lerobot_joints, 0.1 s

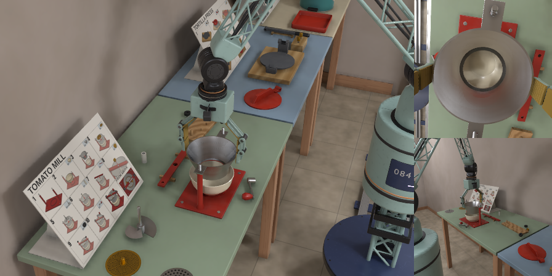R joints 59 39 109 1 32 -60, 411 -625 152, 1 0 -100, 2 -100 0, 176. Torso joints 121. Base. Camera 1757 -106 1270, -75 -30 -59, -37 93 0
{"j1.pos": 58.8, "j2.pos": 39.0, "j3.pos": 109.1, "j4.pos": 0.6, "j5.pos": 31.6, "j6.pos": -60.3, "grip.pos": 100, "t1.pos": 121.4, "forward.pos": 0.0, "left.pos": 0.0, "turn_left.pos": 0.0}

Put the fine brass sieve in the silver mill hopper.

{"j1.pos": 58.7, "j2.pos": 37.7, "j3.pos": 108.8, "j4.pos": 0.6, "j5.pos": 33.2, "j6.pos": -60.3, "grip.pos": 100, "t1.pos": 121.5, "forward.pos": 0.0, "left.pos": 0.0, "turn_left.pos": 0.0}
